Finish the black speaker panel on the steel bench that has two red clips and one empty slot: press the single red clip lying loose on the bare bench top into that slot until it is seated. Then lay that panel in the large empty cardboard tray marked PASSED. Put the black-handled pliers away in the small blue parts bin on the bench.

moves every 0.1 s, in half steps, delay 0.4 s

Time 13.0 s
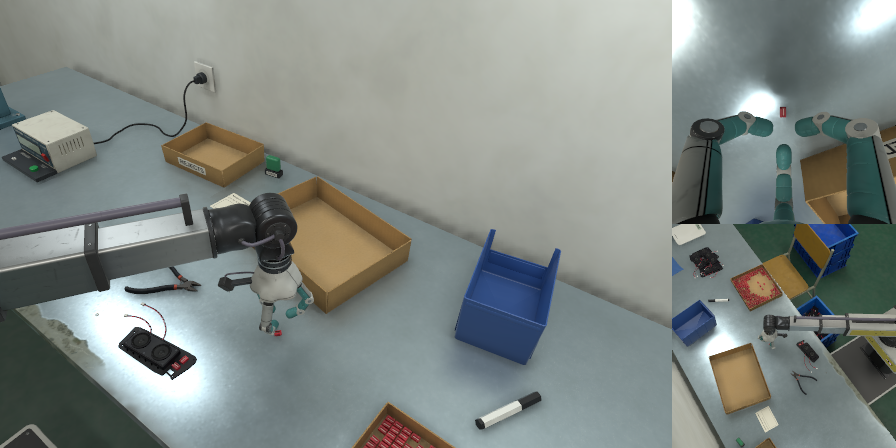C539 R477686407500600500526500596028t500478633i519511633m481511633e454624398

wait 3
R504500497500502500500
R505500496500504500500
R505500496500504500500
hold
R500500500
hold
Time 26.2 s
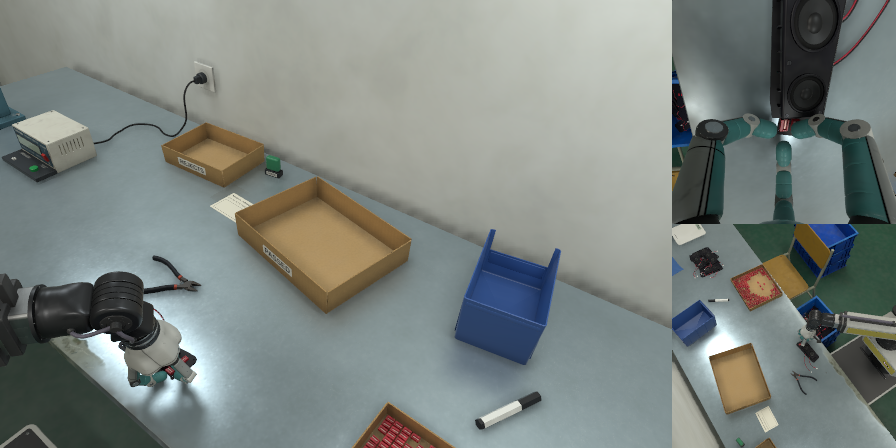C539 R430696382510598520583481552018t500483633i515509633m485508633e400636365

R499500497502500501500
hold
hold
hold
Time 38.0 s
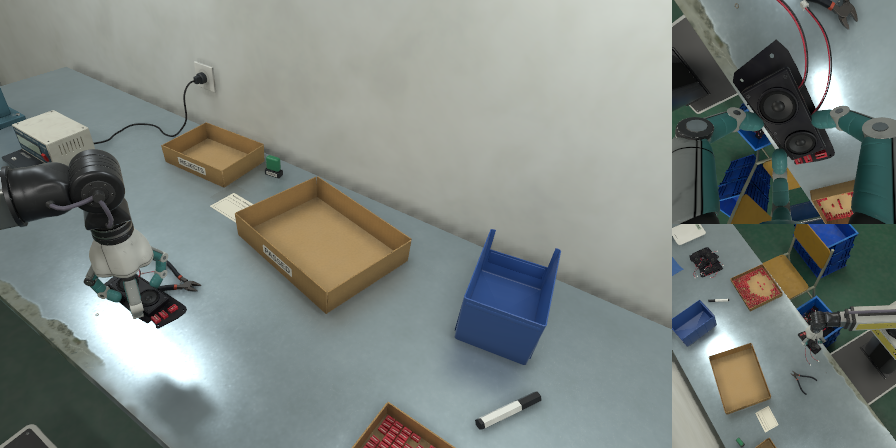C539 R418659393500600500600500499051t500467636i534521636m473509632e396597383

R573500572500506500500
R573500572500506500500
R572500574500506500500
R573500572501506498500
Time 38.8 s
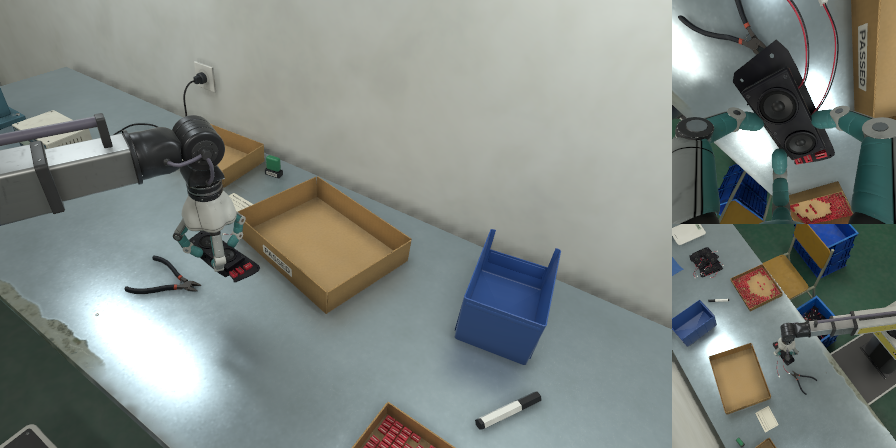C539 R449659424500600499599500490051t500467636i534521636m473509632e426597410

R573500572501506498500
R571500571500506500500
R571500571500506500500
R570500569
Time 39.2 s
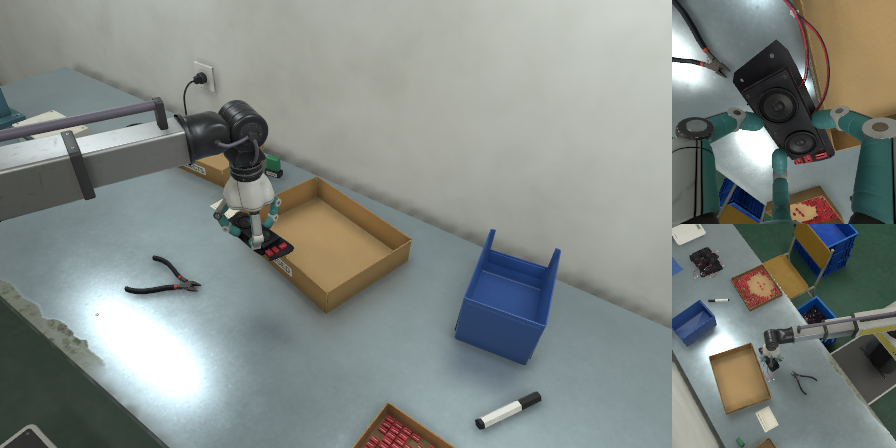C539 R464659440500600500599500486051t500467636i534521636m473509632e442597425

R564500563501504498500
R554500556500506500500
R542500545
R532500533501502498500
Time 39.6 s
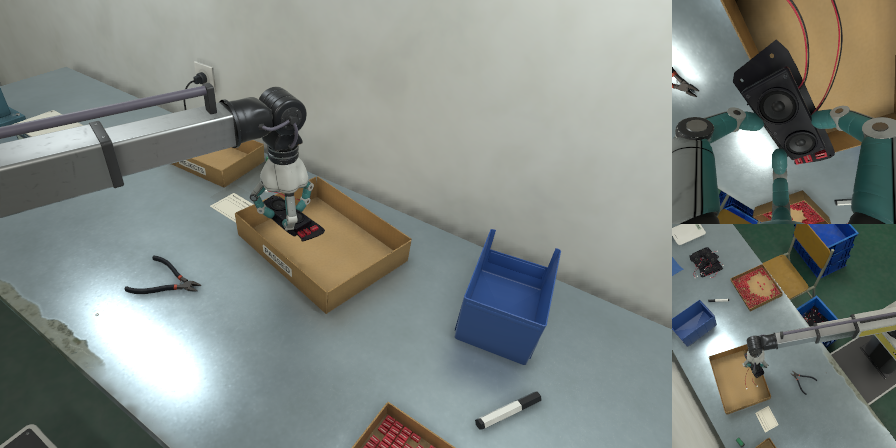C539 R479659455500600500598500481051t500467636i534521636m473509632e458597439

R518500517
hold
hold
hold
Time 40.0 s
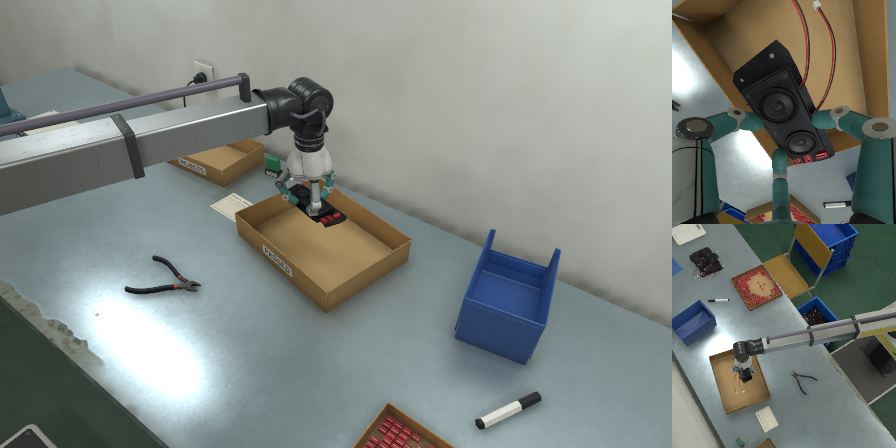C539 R490659466500600499598500478051t500467636i534521636m473509632e470597451

hold
hold
hold
hold
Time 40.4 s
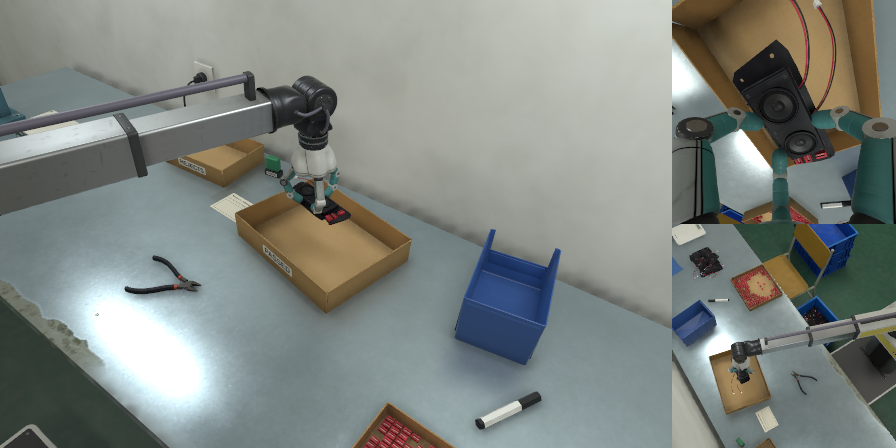C539 R492659467501600500598499478051t500467636i534521636m473509632e472597453

hold
hold
hold
hold
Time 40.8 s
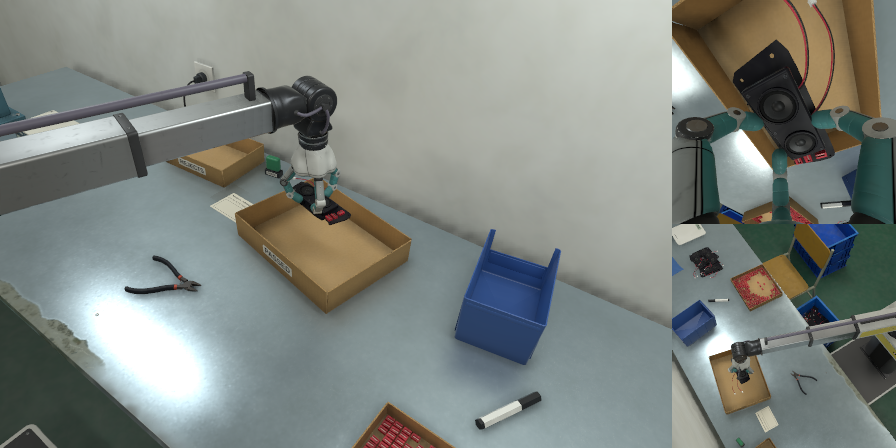C539 R492659467501600500598499478051t500467636i534521636m473509632e472597453

R500502500
R500512500e502512501
R500526500e502526501
R500540500e502538501
R500550500e502544501
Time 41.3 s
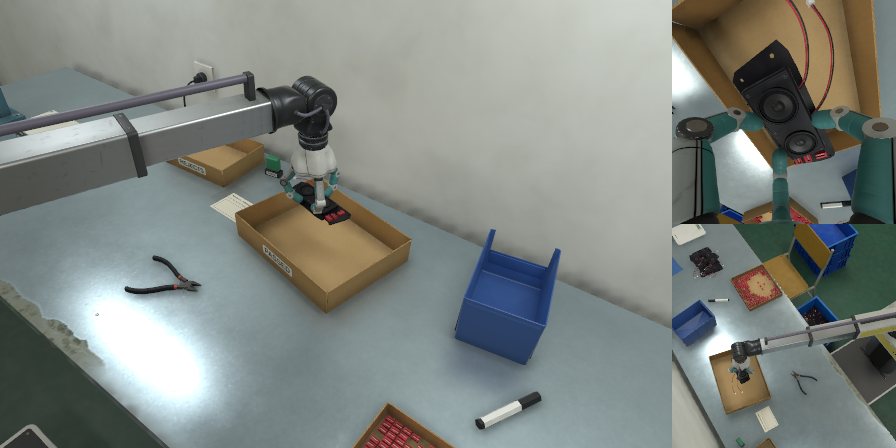C539 R492659467501600500598499478051t500467636i534521636m473509632e472597453

R500560500e502546501
R500558500e502544501
R500556500e502544501
R500556500e502544501
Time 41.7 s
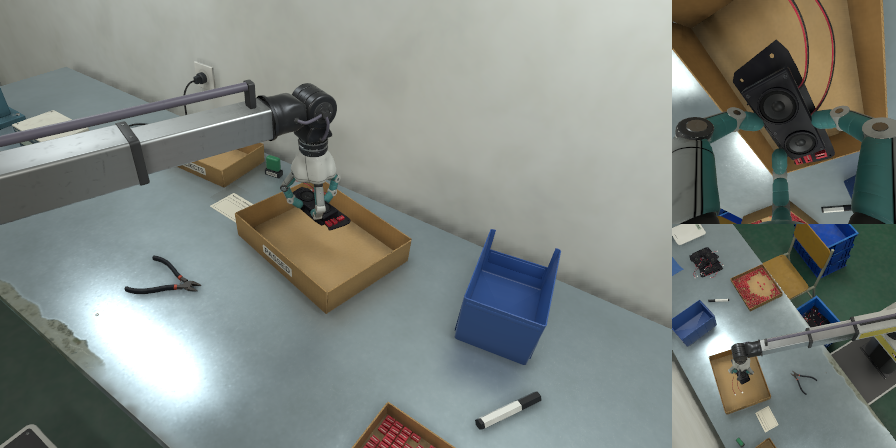C539 R492663467501600500598499478051t500467636i534521636m473509632e472602453

R500556500e502544501
R500556500e502544501
R500556500e502544501
R500558500e502544501
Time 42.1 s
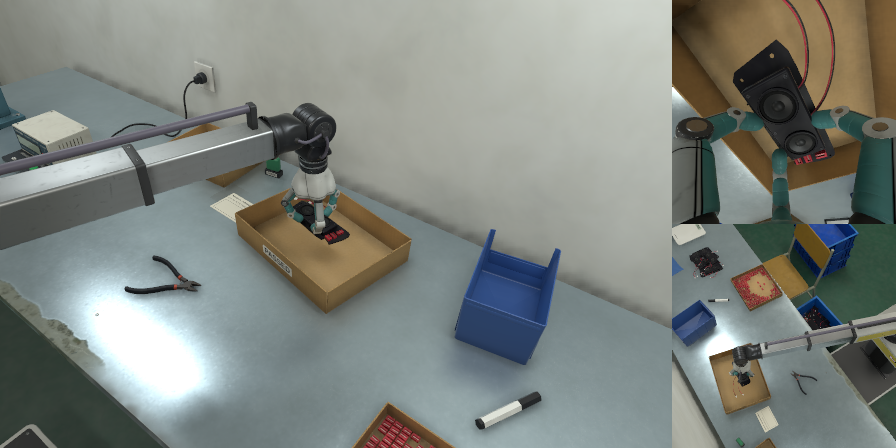C539 R492673467501600500598499478051t500467636i534521636m473509632e472613453

R498554499e502544501
R498546499e502544501
R500530500e502530501
hold
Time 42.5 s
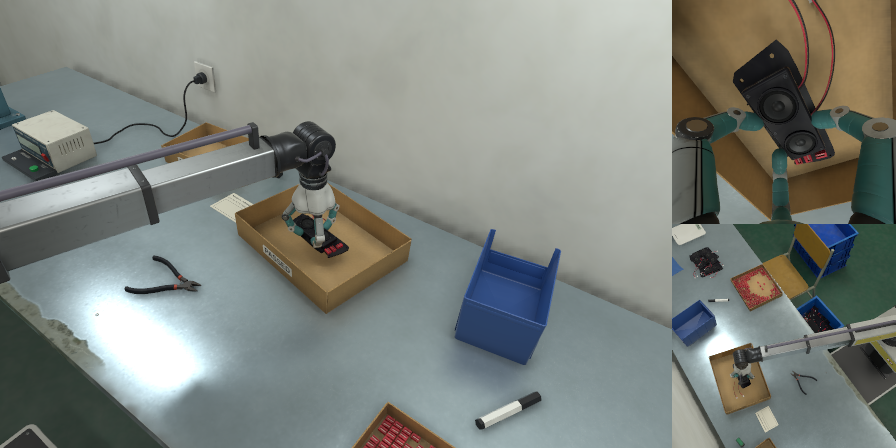C539 R492684467501600500598499478051t500467636i534521636m473509632e472623453

hold
hold
hold
Rt500506497i485489492m509501497
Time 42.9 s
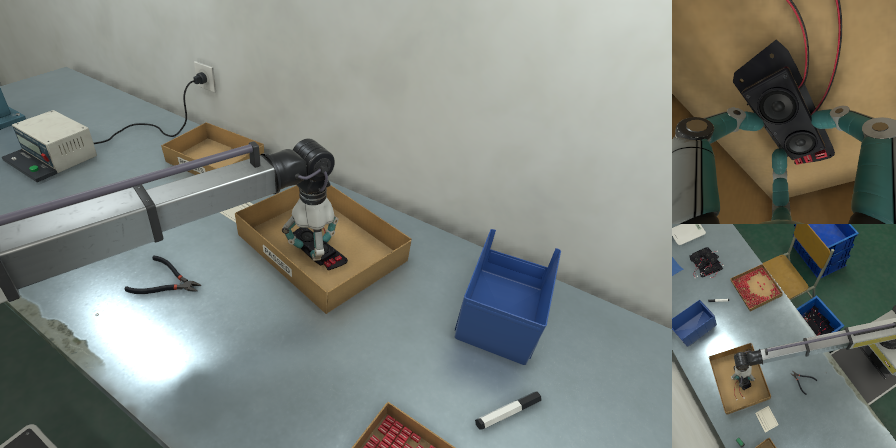C539 R492693467501600500598499478051t500467636i534521636m473509632e471632453

Rt500503500i488492497m505503502
Rt500492508i499498506m494509510
Rt500483510i509504510m485512512
Rt500481508i510505508m481514511
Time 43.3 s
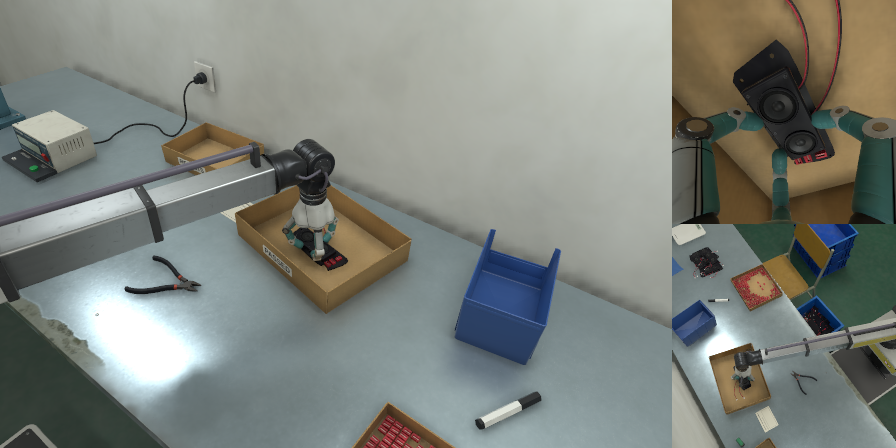C539 R492693467501600500598499478051t500467636i534521636m473509632e472631453

Ri511506505m485512506
Rt500495501i505502502m493507503
Rm498503501
hold
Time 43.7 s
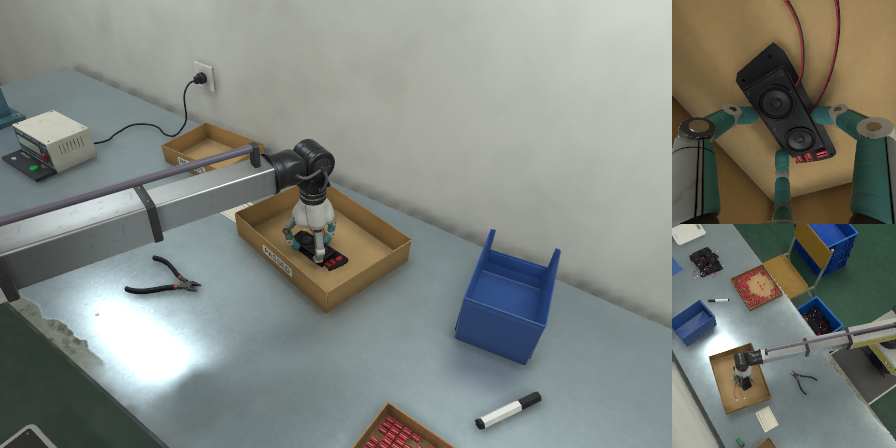C539 R492693467501600500598499478071t500455644i539523644m464518642e472631453

Ri499500500
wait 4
R500498500
R500486500e502488501
R500470500e502470501
R500454500e502460501
R500444500e502454501
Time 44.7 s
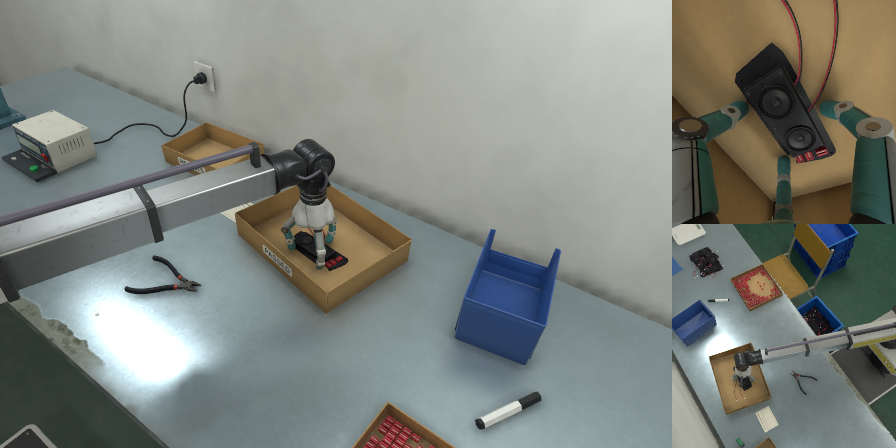C539 R492693467501600500598499478090t500447646i546527647m453527647e472631453

R500440500e502454501
R500440500e502456501
R500444500e502456501
R500446500e502456501
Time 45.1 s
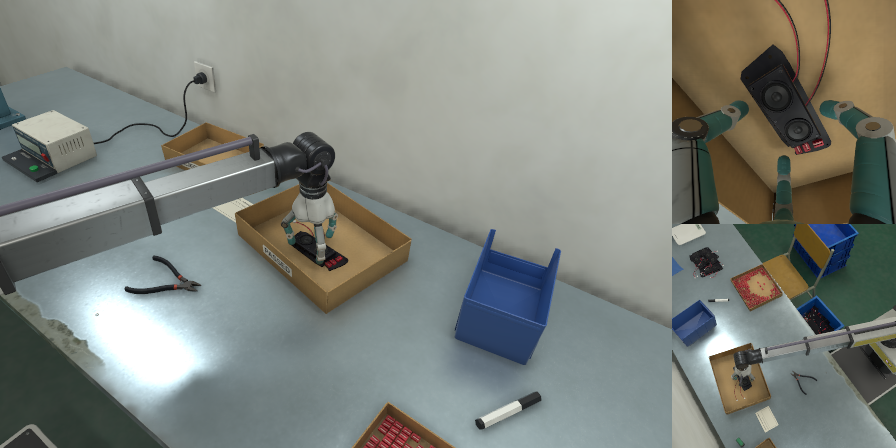C539 R492688467501600500598499478090t500447646i546527647m453527647e472626453

R500456500e502456501
R500472500e502472501
hold
hold
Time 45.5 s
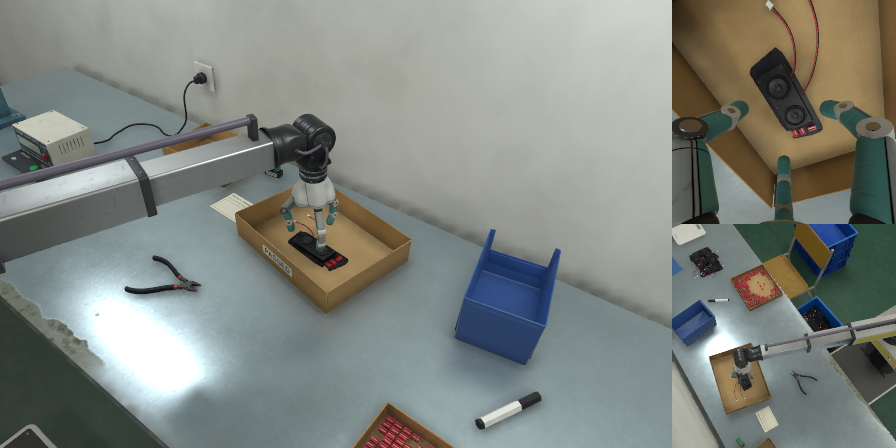C539 R492677467501600500598499478090t500447646i546527647m453527647e472616453

hold
hold
R488500498505496496500t500501500
R473500495508490489500t500504500i497498500m504498500
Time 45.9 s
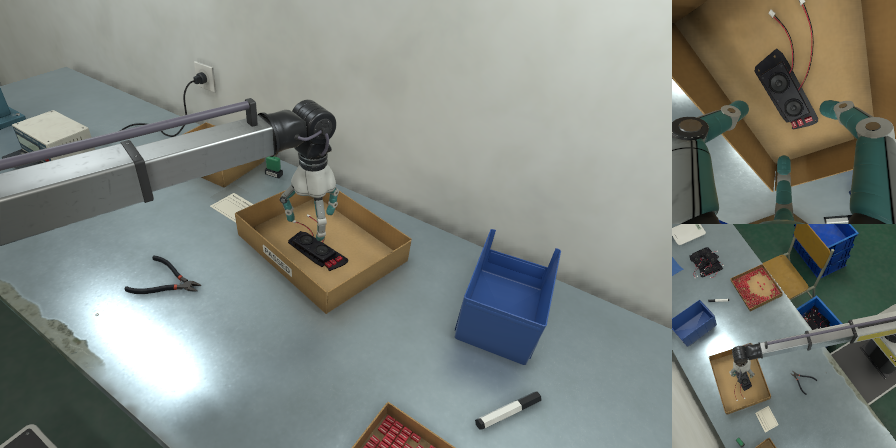C539 R492671467501600500598499478090t500447646i546527647m453527647e472610453

R458496494513486480500t500508500i494496500m507496500
R450492492516484474500t500510497i491495498m509495498
R444488491515480472500t500511493i490494494m510494494
R442484490514478473500t500511490i490494490m510494491
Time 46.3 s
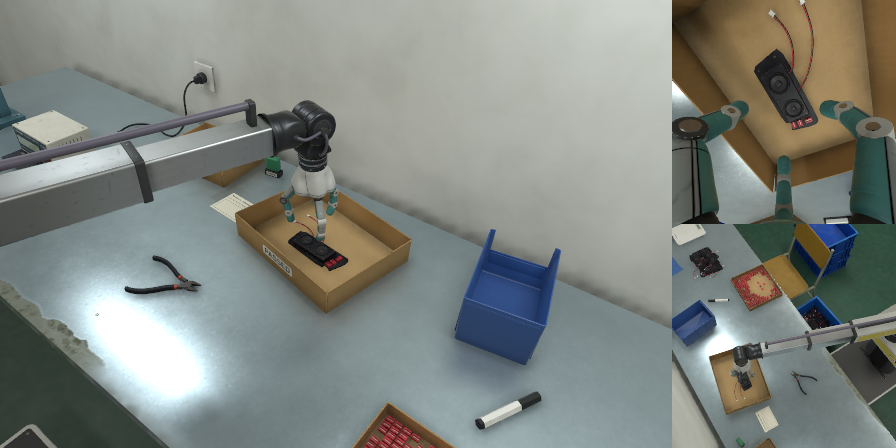C539 R491672467502600501598499479090t500447646i546527647m453527647e470610452

R438482492514478473500t500510489i491495488m509495488
R435480491512478473500t500509493i491495492m508495492
R427480489510476473500t500505500i498499501m502499501
R420482489506472476500t500504502i492495499m508495499
